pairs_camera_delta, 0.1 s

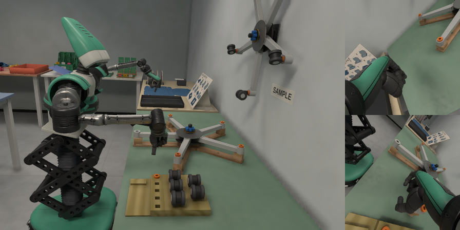R -81 166 1077, -6 95 31, 2 -31 95, 21, tips 17 22 107, 17 72 108, 6 43 74, -10 40 66, -22 39 60. L -129 -181 1766, -6 95 31, -100 -6 0, 0, tips 21 -44 80, 18 -48 125, 6 -44 74, -10 -40 66, -22 -39 60. Base. Camera 590, 6 -95 -31

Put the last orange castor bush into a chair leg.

R: position x=+12 y=+26 z=-47 rotation rx=-0.1 ry=-2.8 rz=-1.1 grip=+1 thumb thumb_x=+0 thumb_y=+0 thumb_z=+0 index index_x=+0 index_y=+0 index_z=+0 middle middle_x=+0 middle_y=+0 middle_z=+0 ring ring_x=+0 ring_y=+0 ring_z=+0 little little_x=+0 little_y=+0 little_z=+0 | L: position x=+0 y=+0 z=+0 thumb thumb_x=-1 thumb_y=-1 thumb_z=+0 index index_x=+0 index_y=+0 index_z=+0 middle middle_x=+1 middle_y=+0 middle_z=+0 ring ring_x=+0 ring_y=+0 ring_z=+0 little little_x=+0 little_y=+1 little_z=+0 | base forward=+0 left=+0 turn_left=+0.0
